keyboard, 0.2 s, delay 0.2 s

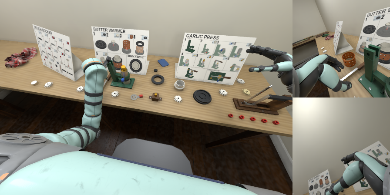R 329 186 269, -90 10 43, 42 -11 90, 81, tips 13 -10 103, 18 89 104, 3 90 105. L -260 405 415, 16 89 44, 95 -1 -32, 40, tips 12 -13 104, 18 -65 105, 3 -65 105. Base. Camera 1456, -1 83 56, 100 1 0

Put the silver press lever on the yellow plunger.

L> a18 f24 w21 q1 x1
